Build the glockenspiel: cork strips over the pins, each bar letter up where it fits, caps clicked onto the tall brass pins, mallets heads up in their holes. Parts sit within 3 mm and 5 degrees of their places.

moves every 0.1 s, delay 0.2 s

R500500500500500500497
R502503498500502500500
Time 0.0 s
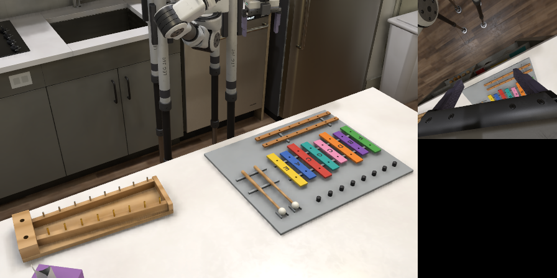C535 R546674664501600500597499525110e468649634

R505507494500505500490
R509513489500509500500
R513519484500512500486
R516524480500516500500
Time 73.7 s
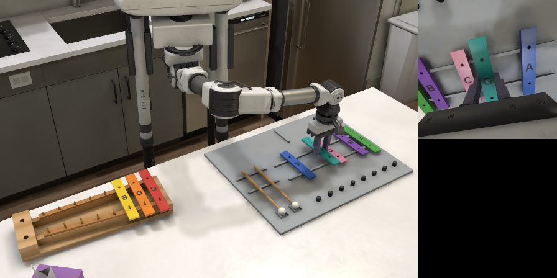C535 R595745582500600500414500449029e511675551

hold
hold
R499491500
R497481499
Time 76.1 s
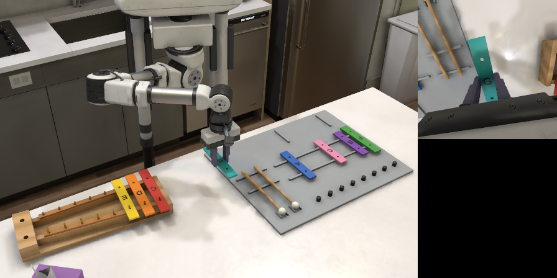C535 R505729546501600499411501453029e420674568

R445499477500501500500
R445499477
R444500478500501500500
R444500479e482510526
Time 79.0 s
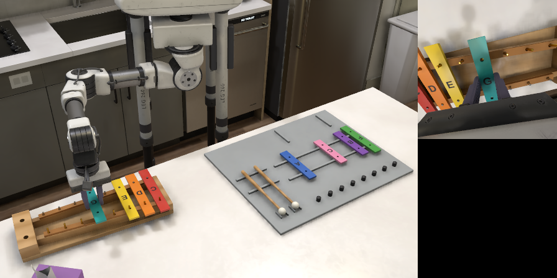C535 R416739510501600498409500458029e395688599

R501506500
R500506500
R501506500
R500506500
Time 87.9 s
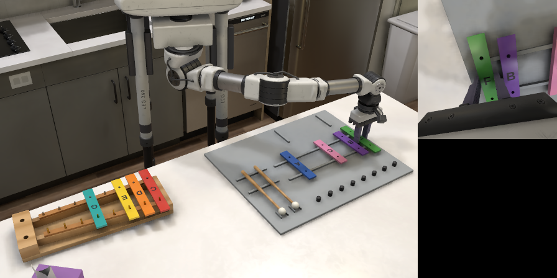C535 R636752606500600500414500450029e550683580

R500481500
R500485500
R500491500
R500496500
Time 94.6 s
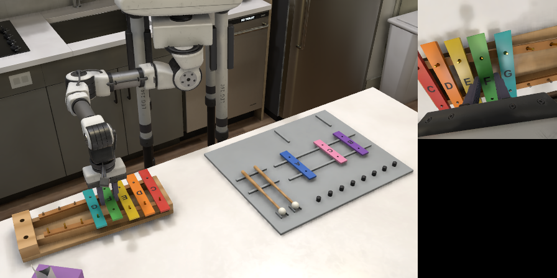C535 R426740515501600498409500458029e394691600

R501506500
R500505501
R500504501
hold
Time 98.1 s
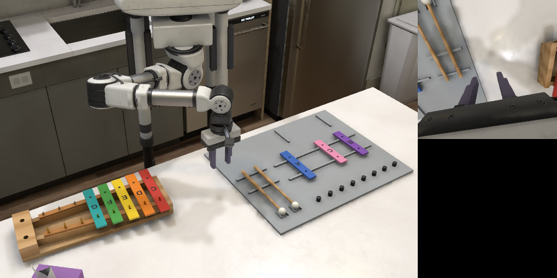C535 R511729546501600499412501453041e420677566

R555500520500499499500
R554500520
R554500520500499499500e555497480
R555500520500498500500
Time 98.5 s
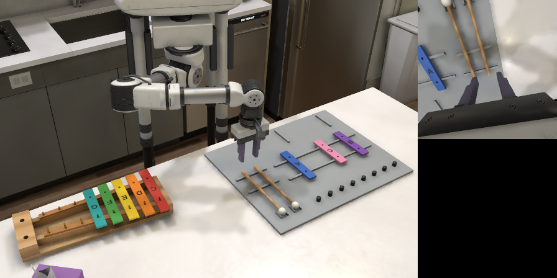C535 R533729555501600500412501452041e440672554

R555500520
R554499520
R550502519500499499500
R546506517
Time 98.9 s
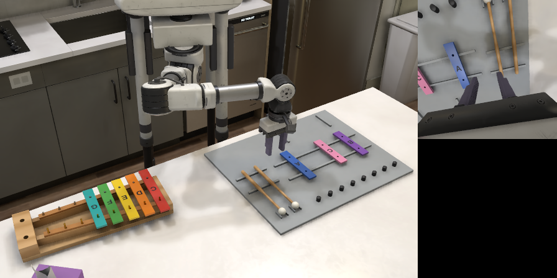C535 R555730563500600500413500450041e463670547

R536514513
R524522509
R512526504
R505524502
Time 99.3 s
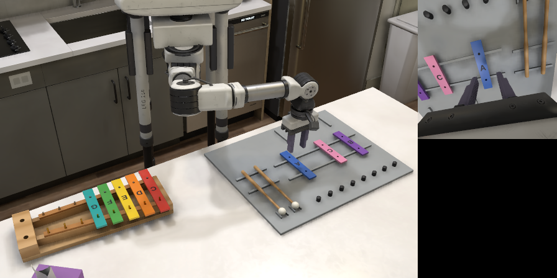C535 R572733569500600500414501450041e483670546

R501518500
R500512500
R500507500
R500503500
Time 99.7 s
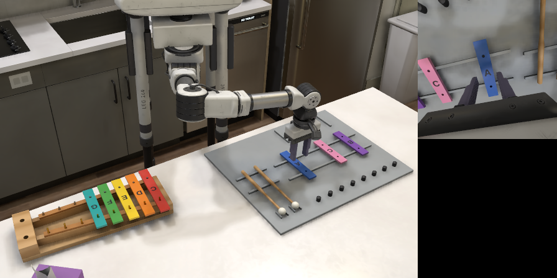C535 R574742570501600500414501450041e487675545

hold
hold
R500506500
R500512500500500501500
R500516500
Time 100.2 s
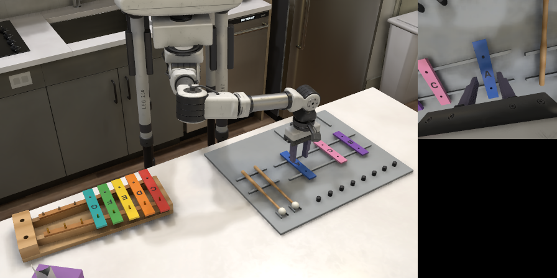C535 R574743570501600500414501450041e487676545

R501515500
R500512500
R500509500
R500506499
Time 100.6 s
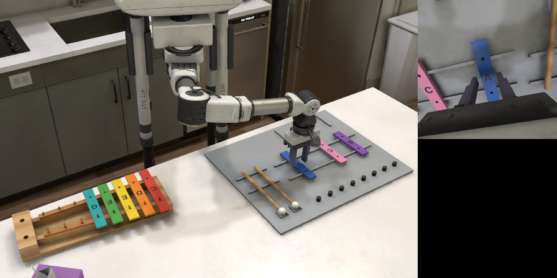C535 R574749570500600500414500450041e488678545

R500504500
hold
hold
R500500499499500500478
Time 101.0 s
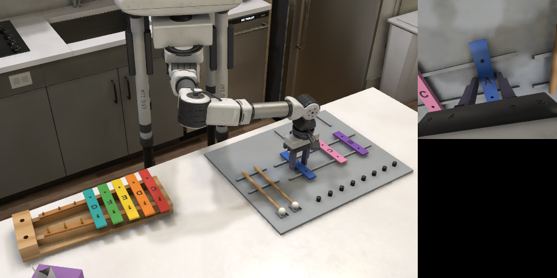C535 R574751570500600500413500450041e489679545

hold
R500500500
hold
hold
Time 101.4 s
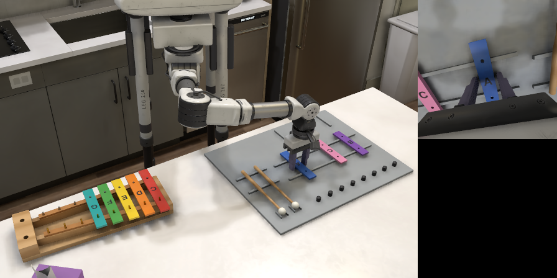C535 R574751570500600499414500450041e489679545

hold
R500499500
R500492500
R500485500
R500481500
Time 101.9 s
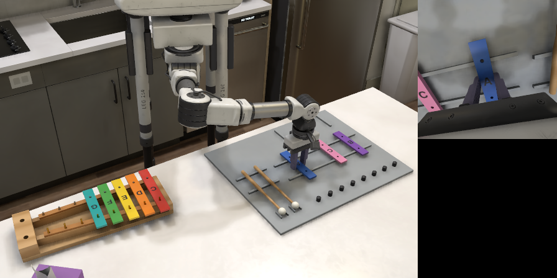C535 R574751570500600499414500450029e489679545

R500482500
R500486500
R500491500e499500500
hold
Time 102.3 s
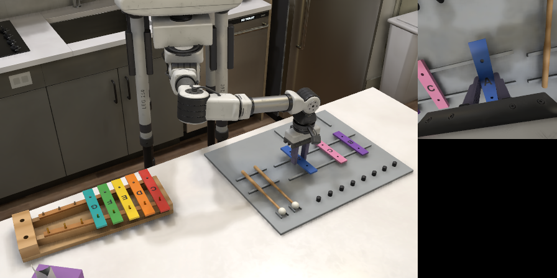C535 R574745570500600499414500450029e488676545

R500499500
hold
hold
R499491500
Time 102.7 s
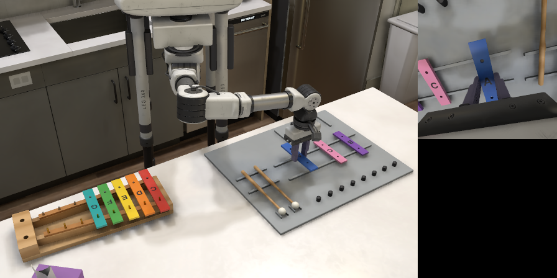C535 R574743570500600499414500450029e488676545

R497481499
R488470496
R477467491
R462475485501501500500
R451487481
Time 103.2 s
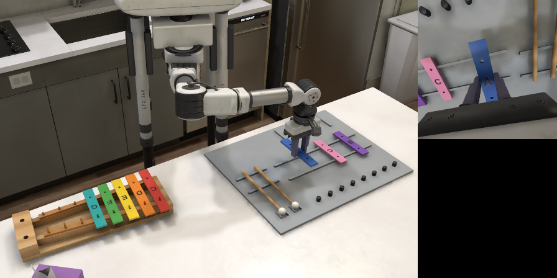C535 R573736569500600499414500450029e485673546

R445496479
R444499479500501501500
R444500479e441506512
R444500479500501500500e442508516
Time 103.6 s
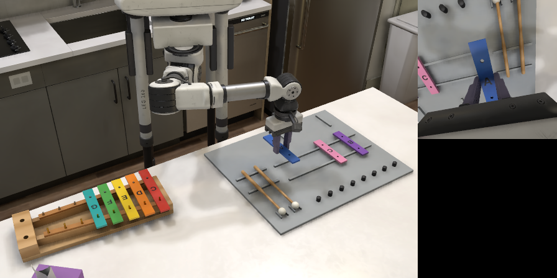C535 R555729562501600500413501450029e465670547

R444500479500501500500e442509520
R444500479e446509523
R444500479
R444500478501501500500
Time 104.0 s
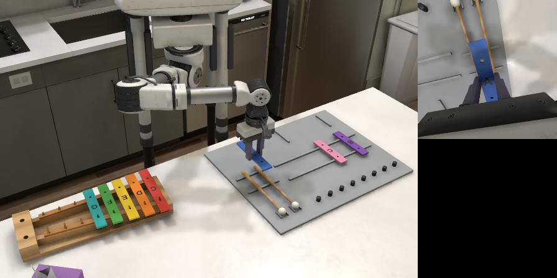C535 R532729554501600499412501452029e441672554

R444500479
R444500479500501501500
R445499479500501501500
R445500479500501500500
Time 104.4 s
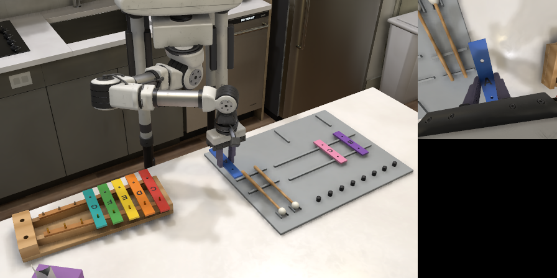C535 R510729545501600500412501453029e421677565

R444500479500501500500e471511532
R444500478e474511531
R445499478500501500500e479509528
R444499479e482506527
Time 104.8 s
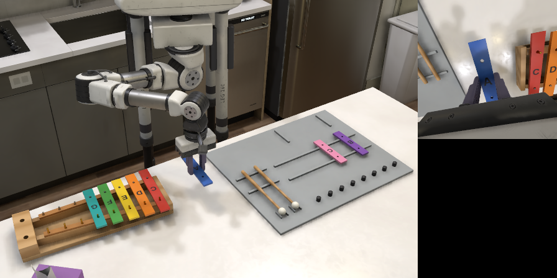C535 R487729537501600500411501454029e407680579

R444500479500501500500e485506524
R444500479e488507520
R445500479500501501500
R445500479
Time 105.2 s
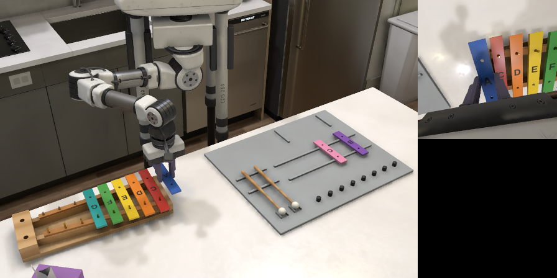C535 R465729528502600500411501455029e400684590

R445500479499501500500
R445499479499501500500
R444499479
R445499479500501501500
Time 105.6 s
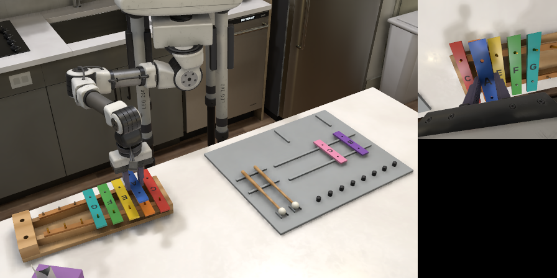C535 R442729519502600499410501455029e396685596

R449500480
R454500482500501500500
R461503485
R469506488
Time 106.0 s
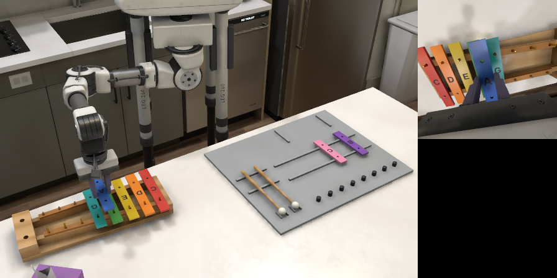C535 R420729511502600499410501457029e396686597

R479512491499501501500
R488515494
R495514497
R499510499
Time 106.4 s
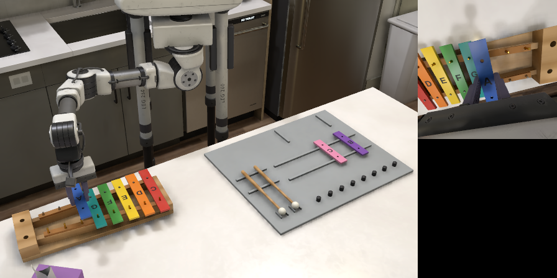C535 R407732506502600499409501458029e397687595

hold
hold
R500500500
hold
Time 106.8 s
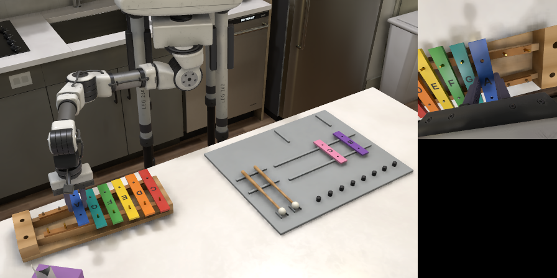C535 R406737505501600499409500458029e397689595

hold
R500500500
R500502500
R500504499
R500505499
R500506499
R500506500
